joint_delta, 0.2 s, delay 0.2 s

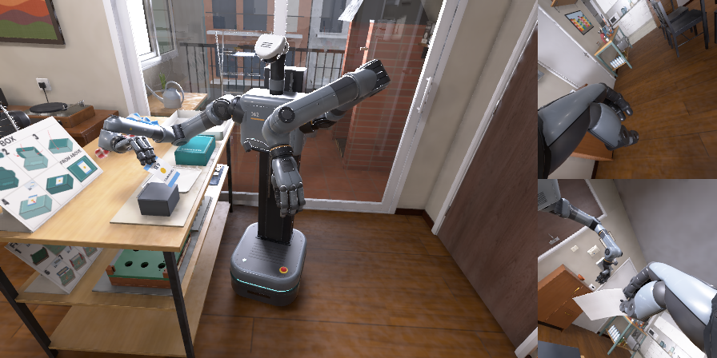R joints 2 54 27 98 143 -80 -71, 491 -332 217, 34 77 -54, 5 55 83, 0, tips 17 40 123, 24 53 124, 6 52 125, -12 46 120. L joints 129 62 -120 98 -94 71 -89, 596 170 214, 6 6 -100, -82 -57 -8, 30, tips 17 -24 124, 26 -70 125, 6 -70 125, -15 -70 121. Torso joints 579. Base. Camera 1203 285 679, -83 -22 -52, -28 96 4

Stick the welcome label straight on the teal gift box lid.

R498499500503499502499500t501508497i500496498m500496498r500499500 L498502500503497498502501t500500500i500500500r500500500 T507 B500500500
